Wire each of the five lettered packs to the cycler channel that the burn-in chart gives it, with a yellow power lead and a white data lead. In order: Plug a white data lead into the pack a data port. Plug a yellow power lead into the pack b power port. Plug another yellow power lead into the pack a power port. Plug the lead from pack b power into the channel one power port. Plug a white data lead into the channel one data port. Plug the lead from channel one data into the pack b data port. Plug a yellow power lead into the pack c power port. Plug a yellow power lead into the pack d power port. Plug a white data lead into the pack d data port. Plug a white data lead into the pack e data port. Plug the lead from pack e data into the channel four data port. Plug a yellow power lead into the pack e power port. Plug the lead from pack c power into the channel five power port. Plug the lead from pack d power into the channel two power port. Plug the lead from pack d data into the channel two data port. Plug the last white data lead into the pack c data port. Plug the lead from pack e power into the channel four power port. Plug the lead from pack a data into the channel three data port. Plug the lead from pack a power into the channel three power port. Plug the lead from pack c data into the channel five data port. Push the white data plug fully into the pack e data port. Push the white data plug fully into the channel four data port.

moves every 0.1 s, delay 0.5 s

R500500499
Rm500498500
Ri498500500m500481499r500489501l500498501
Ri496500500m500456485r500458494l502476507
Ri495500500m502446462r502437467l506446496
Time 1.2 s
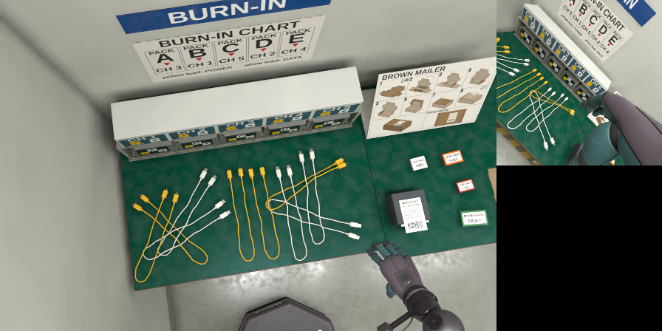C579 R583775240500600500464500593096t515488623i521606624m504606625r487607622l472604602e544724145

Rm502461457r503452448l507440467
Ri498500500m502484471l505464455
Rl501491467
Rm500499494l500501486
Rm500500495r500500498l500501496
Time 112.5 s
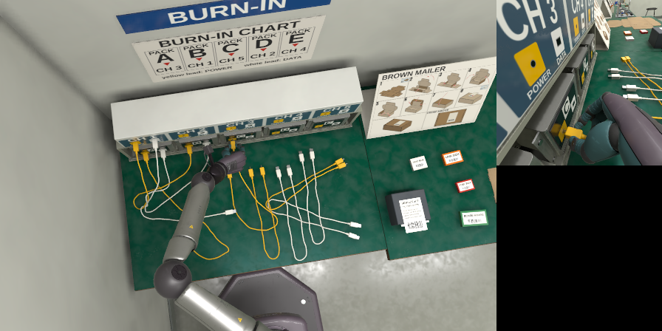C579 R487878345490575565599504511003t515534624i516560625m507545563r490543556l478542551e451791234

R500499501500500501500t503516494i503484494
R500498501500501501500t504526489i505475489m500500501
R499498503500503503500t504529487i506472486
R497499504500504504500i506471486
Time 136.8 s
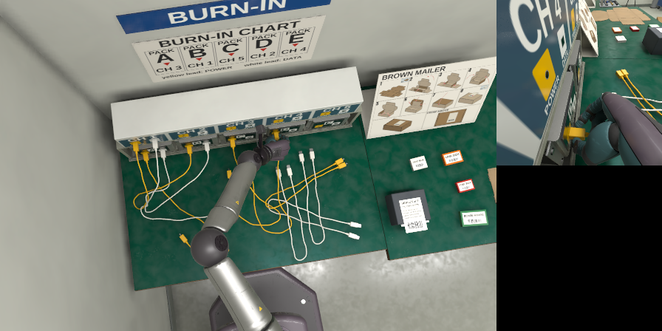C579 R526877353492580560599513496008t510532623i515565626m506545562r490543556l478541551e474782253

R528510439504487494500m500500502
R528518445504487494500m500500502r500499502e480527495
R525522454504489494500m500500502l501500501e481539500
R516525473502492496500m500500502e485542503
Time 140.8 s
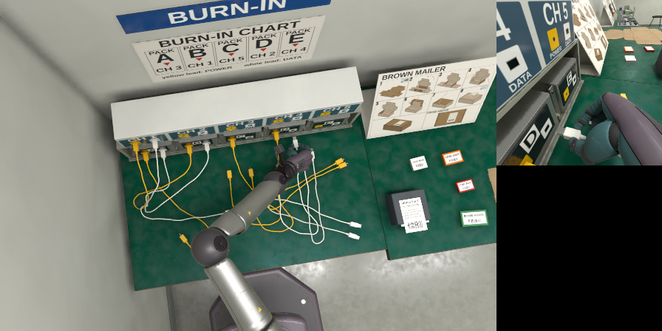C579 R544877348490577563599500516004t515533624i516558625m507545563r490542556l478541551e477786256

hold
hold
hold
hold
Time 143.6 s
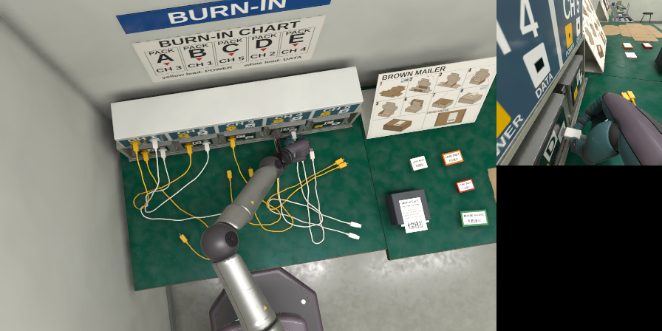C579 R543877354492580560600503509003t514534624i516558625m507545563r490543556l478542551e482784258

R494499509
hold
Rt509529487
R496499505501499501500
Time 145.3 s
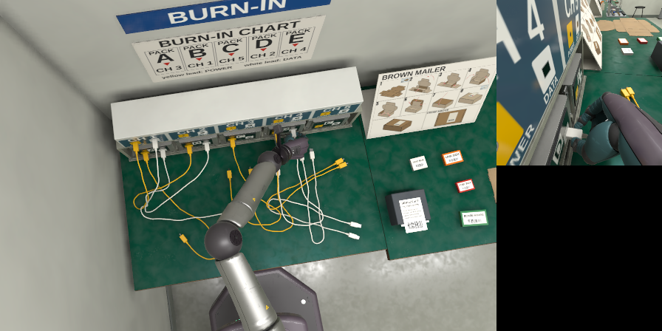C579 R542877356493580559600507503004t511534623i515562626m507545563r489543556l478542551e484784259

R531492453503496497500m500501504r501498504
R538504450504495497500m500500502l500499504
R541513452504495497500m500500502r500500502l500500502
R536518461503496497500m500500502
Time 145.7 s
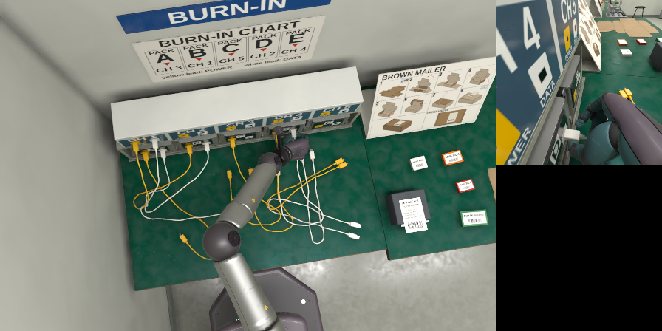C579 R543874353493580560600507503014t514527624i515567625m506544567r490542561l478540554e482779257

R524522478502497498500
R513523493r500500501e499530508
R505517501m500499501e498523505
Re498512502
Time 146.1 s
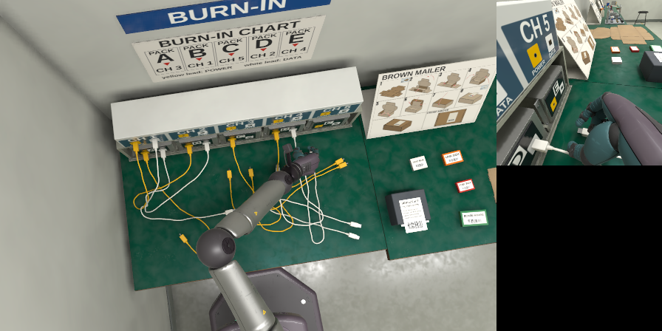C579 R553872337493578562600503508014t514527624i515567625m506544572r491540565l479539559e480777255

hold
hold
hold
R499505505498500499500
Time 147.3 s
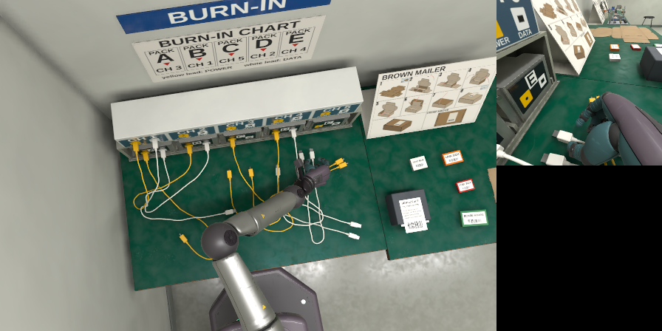C579 R561886335493580560599500511012t515528624i515567625m507543574r490540566l479539560e482790259

R500500499t500505498i501494498r500500499
Rt501511496i502489496m500500497r500500497l500500497
Rt501515494i502484493l501500497
Ri502485494m500500497r500500497
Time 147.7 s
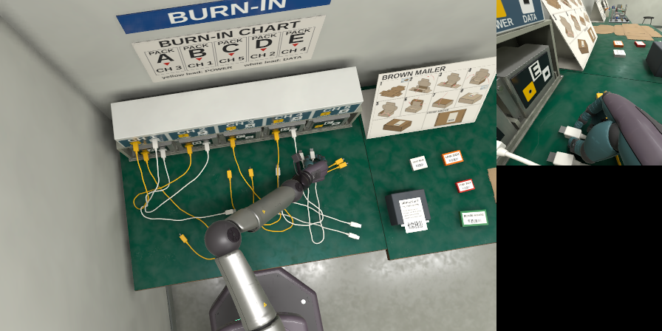C579 R560890338493580559599500511004t515533625i515561626m507543574r490540566l479539560e484793261

Rm500500497r500500497l501501497
Ri502486495m500500497
R501495499m500500497r500500497l500500498
R501485499m500500497r500500497l500500498
R504472500
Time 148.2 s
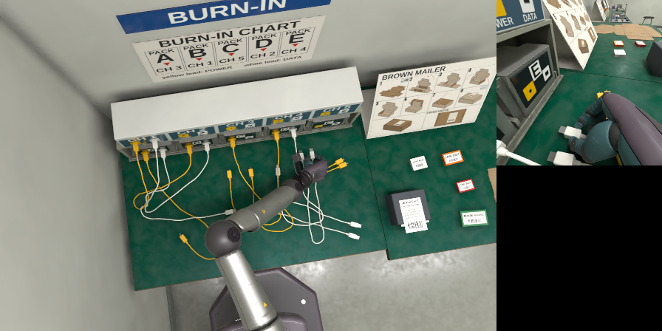C579 R560890338493580559599500511002t515534624i516560625m507543572r491540563l479539557e484793261

R509460503501500500500t502515495m500500497r499501498l500501498
R522460509502499501500
R540470517503497501500
R553485525504497501500m500501498r500501499l500501499
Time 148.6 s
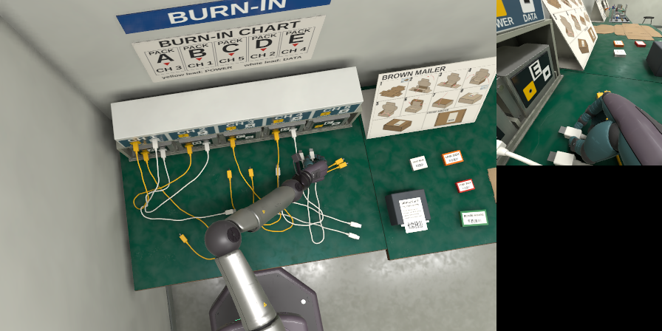C579 R560889338493580559599500511002t515534624i516560625m507544568r491540560l479540554e484792260

R556497528503497501500
R544504529503498501500
R526507527r500501499
R509508522
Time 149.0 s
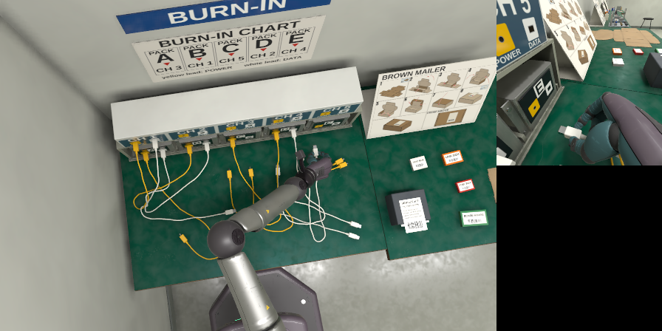C579 R565877340493579560599500512003t515534624i516560625m507544565r490541558l479541552e492780261

R501505513
hold
hold
hold
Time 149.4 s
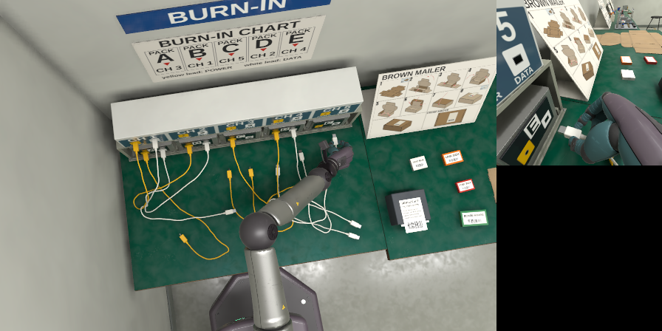C579 R582876350490577563599501515003t515534624i516560625m507545563r490541557l478542551e512781266

R499499499
hold
hold
R499499499
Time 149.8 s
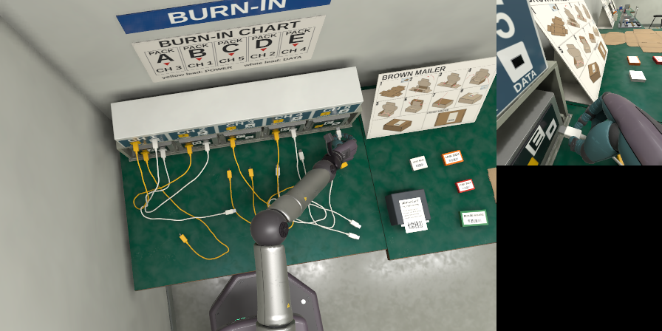C579 R584878355490577563599501515003t515534624i516560625m507545563r490542556l478542551e514784267

hold
hold
hold
hold
hold
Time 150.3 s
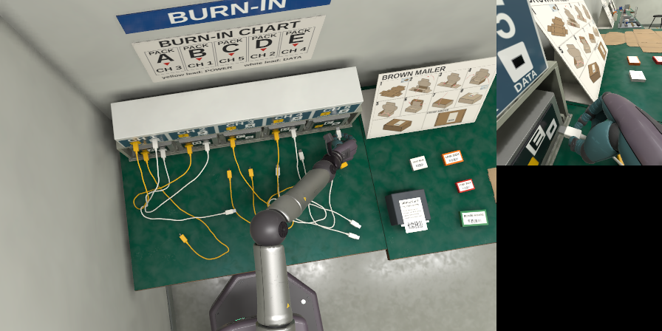C579 R583878355490577563599501515003t515534624i516560625m507545563r490542556l478542551e514784267

hold
R499500503497500499500
R498500507493500499500
R498499509
R499498508
R498499506499500500500
R497499506499501501500
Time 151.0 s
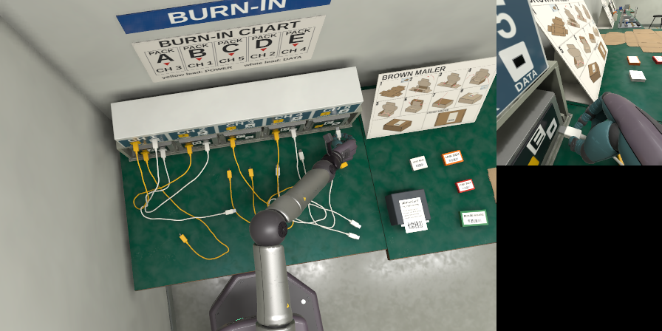C579 R583878355490577563599500515003t515534624i516560625m507545563r490542556l478542551e514784267

R497498507499502502500
R497498506500503503500
R497498505500502502500
hold
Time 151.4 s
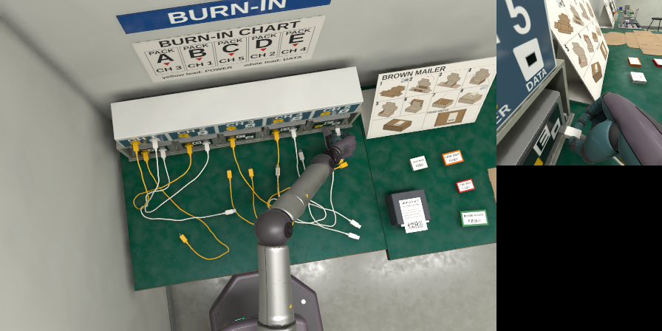C579 R583878358491581558599501515003t515534624i516560625m507545563r490542556l478542551e517783267

hold
hold
R498499502500502501500t504522491i504478491r500501500
R498499502500503502500t506530487i506471486e506499500
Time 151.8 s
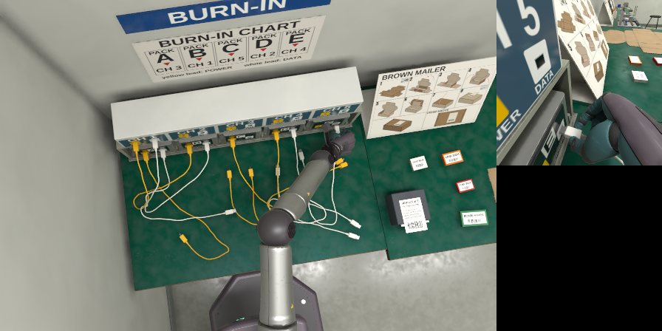C579 R582878360490581558599503512003t514534624i516560625m507545563r490542556l478542551e519783267

R497499504500504503500t506530486i506470485e507500500
R496499506501503503500
R495499507501503503500
R495499508500503503500
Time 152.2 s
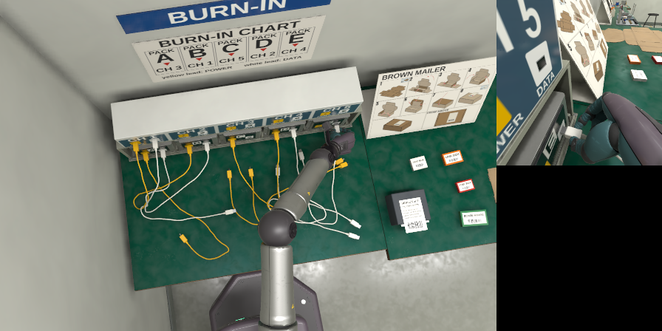C579 R582878360491581557599503512003t514535624i516560625m507545563r490542556l478542551e519783267

R495498509
R495498510500501502500
R494499509
R494499508501500501500
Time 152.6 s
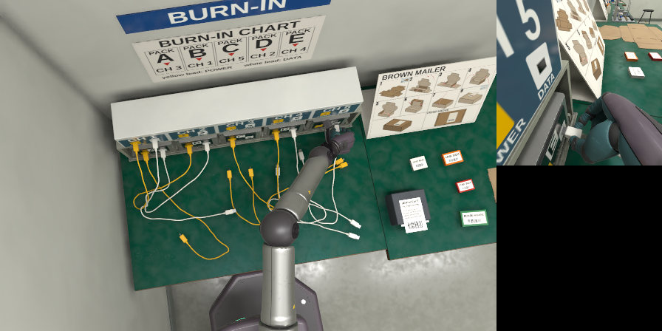C579 R582878361491581558600506507002t514536623i516560625m507545563r490543556l478542551e521783267

hold
hold
hold
R498499502t507521491i504476490
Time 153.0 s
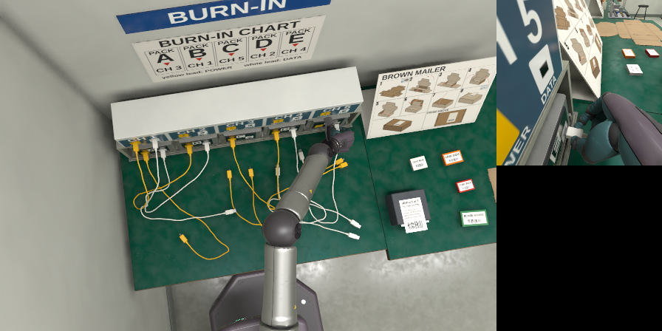C579 R582877362491582557600509503001t512536623i516560625m507545563r490543556l478542551e523784267

R500499499500500500500t502507498i501491498
Rt499499500i497501500
R499497499t499497500i495503499
R500492492t500495500i498504499
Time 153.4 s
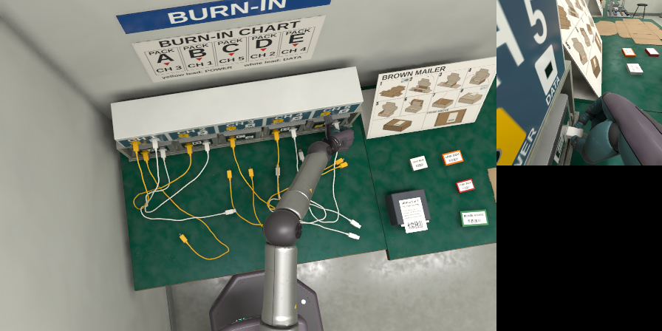C579 R581878362491582557600509503001t512537623i515561625m507545563r490543556l478542551e522784267

R500484484501499500500t502492500i499505499m500500502r500499502l500499501
R495478473501498499500t502494501m500498507r500498506l500498505
R487479463502496498500t502496501i500501500m499499509r500498506l500499504
R473488455503494497500i500499500m500498505r500499502
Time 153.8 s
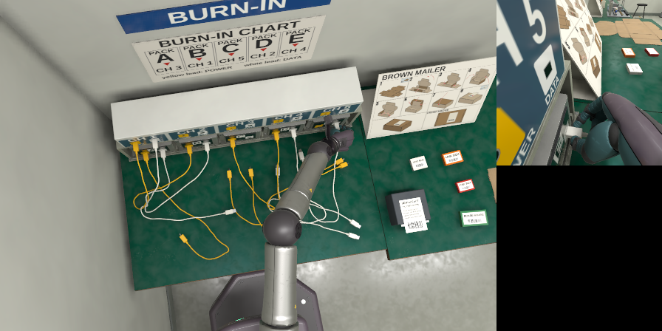C579 R581877363491582557600509502003t512535623i516563626m507545563r490543556l478542551e522784267

R461498451504492497500m500500502r500500502l500500502
R454506450505491497500m500500502r500501503
R453509451505491497500
R455512456505492497500r500500502l500500502e430525483
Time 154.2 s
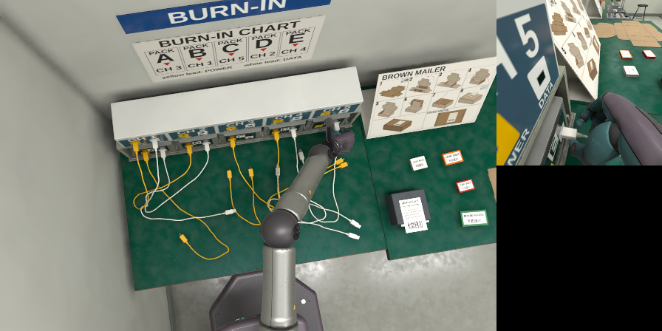C579 R580872357491581557600508504013t514528624i515568625m507543568r490541560l478540554e517774264

R460515464504494497500m500501501
R472519480503496498500m500501501r500499501l501500501
R484522494501497499500l501499501
R494516501
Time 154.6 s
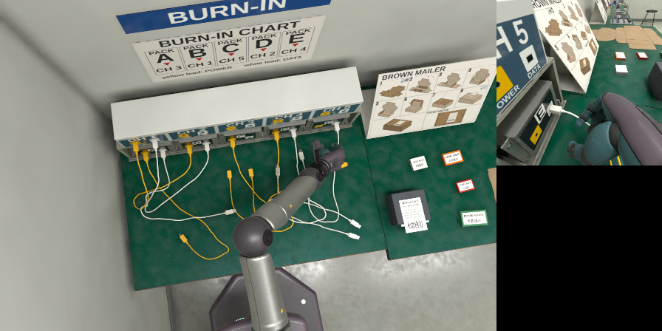C579 R567872340488579560599504514013t514527624i515568625m507542572r490541564l478540557e493773259

R498509502
hold
R501500499
hold
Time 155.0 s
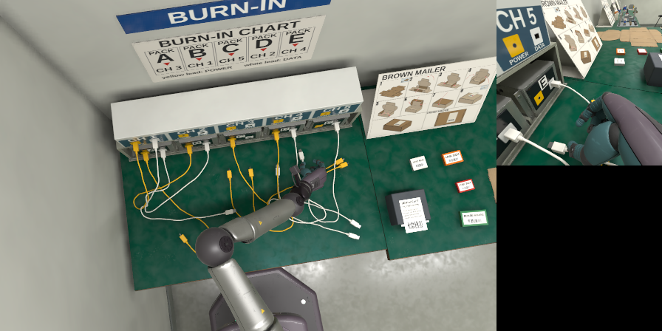C579 R553877329486576563598500521014t514527624i515568625m507543574r490540566l478540559e476783255

hold
hold
hold
R502499500
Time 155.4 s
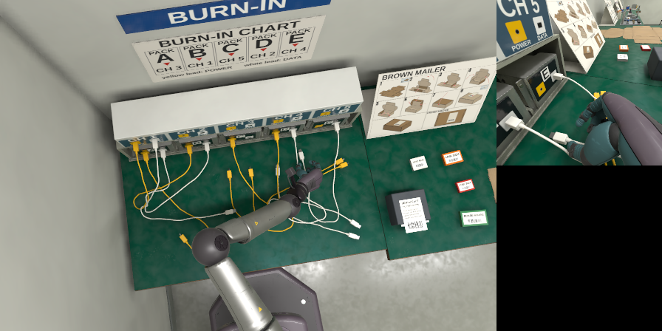C579 R552881329486577563597500523014t514527624i515568625m507543574r490540566l479539559e476785255

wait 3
R501501505496501499500
R502503510492502498500
R502504514489502497500
R502505514489501497500
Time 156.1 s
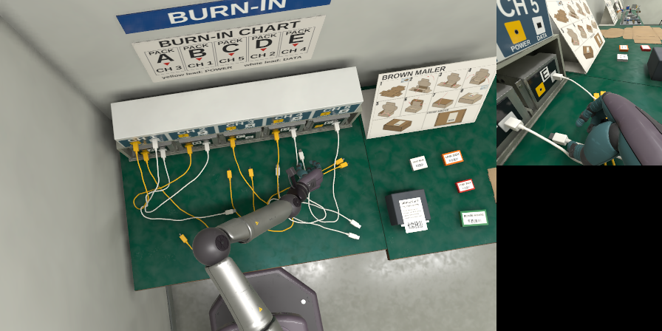C579 R553881329486577563597500523014t514527624i515568625m507543574r490540566l479539559e477785255

R501506512492501498500
R499508510
R497510508
R495512506
R494512504
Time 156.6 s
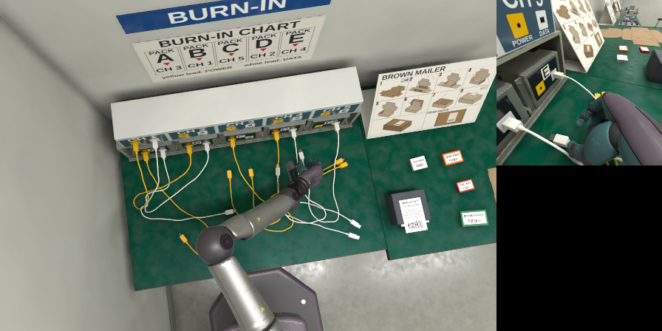C579 R553882333489582555598500521014t514527624i515568625m507543574r490540566l479539559e481782257

R494511502
R496507500
hold
hold
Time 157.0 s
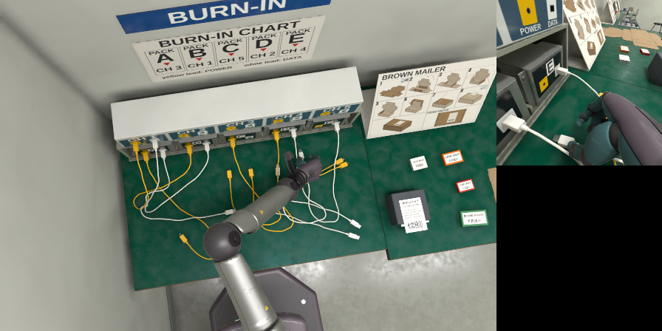C579 R553885336490586551598499520014t514527624i515568625m507543574r490540566l479539559e483784259

hold
R499499503497503500500t500504500i500496500
R498499506495505500500
Rt500504500i500496500
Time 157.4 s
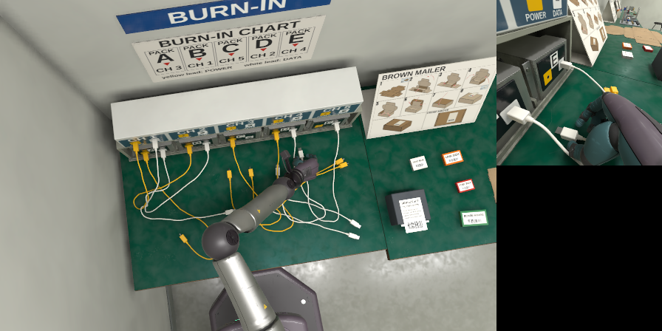C579 R551889337490586551598499520013t515527624i515568625m507543574r490540566l479539559e482787259

R500499502498502500500t500503500i500496500
Rt500503500i500496500
Rt500503500i500496500
Rt501500500i500499500
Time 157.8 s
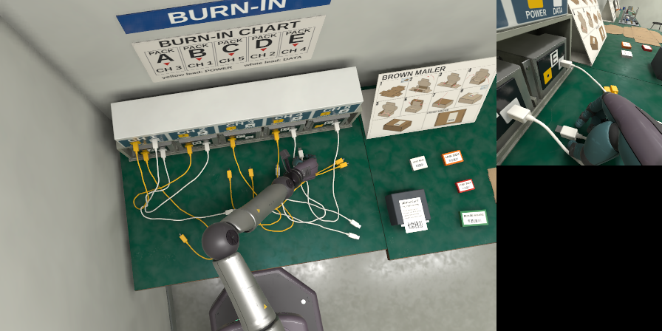C579 R550889338491587549598500517009t515530624i515565625m507543574r490540566l479539559e483786259

Rt501506498i501493498r500500499
Rt501512496i502487496m500500497r500500497l500500498
R500498500t502516495i503485495l501500497
R500490500m500500497r500500497
